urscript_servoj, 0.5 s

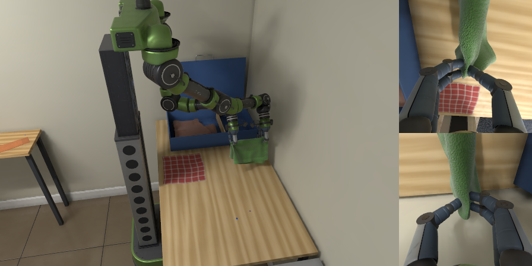R joints -28 44 34 -36 -96 -59, 638 -1 960, 6 0 -100, 0 100 0, 10, tips 0 -14 143, 12 13 144, -12 13 144. L joints -22 1 99 36 -80 111, 457 5 958, 8 0 -100, 0 -100 0, 4, tips 0 10 142, 12 -11 145, -12 -12 145. Torso joints 792. Base. Camera 64 -1236 1963, 12 80 -59, 99 -16 -1
servoj([-0.4929, 0.7671, 0.5996, -0.6359, -1.6741, -1.0238]) # right
rq_move(234) # right
set_thumb([0.000, -0.014, 0.143]) # right
set_index([0.012, 0.013, 0.144]) # right
set_middle([-0.012, 0.013, 0.144]) # right
servoj([-0.3873, 0.0088, 1.7356, 0.6206, -1.4039, 1.9329]) # left
rq_move(247) # left
set_thumb([0.000, 0.010, 0.142]) # left
set_index([0.012, -0.011, 0.145]) # left
set_middle([-0.012, -0.012, 0.145]) # left
set_torso([0.792])
set_base([0.000, 0.000, 0.0000])

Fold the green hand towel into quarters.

servoj([-0.4564, 0.6664, 0.8031, -0.5687, -1.7399, -0.9983]) # right
rq_move(255) # right
set_thumb([0.000, 0.005, 0.133]) # right
set_index([0.012, -0.001, 0.139]) # right
set_middle([-0.012, -0.001, 0.138]) # right
servoj([-0.4079, 0.0221, 1.7405, 0.5572, -1.4822, 1.8723]) # left
rq_move(255) # left
set_thumb([0.000, -0.007, 0.133]) # left
set_index([0.012, 0.004, 0.138]) # left
set_middle([-0.012, 0.003, 0.138]) # left
set_base([0.000, 0.000, -0.0001])
